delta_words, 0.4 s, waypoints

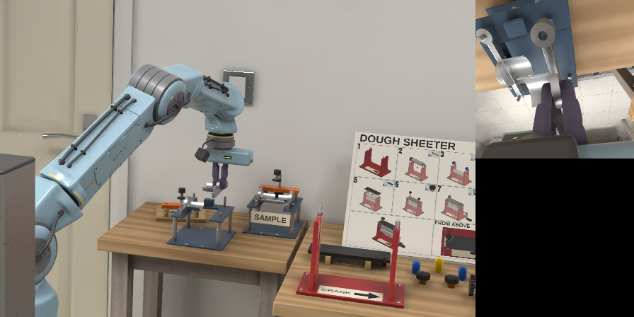R -22 460 1838, 0 100 0, 98 1 -22, 7. Camera 604, 1 21 98, 100 -6 0

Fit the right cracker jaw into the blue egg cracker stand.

R right 3 down 14 near 1 tipaway 0 close 7
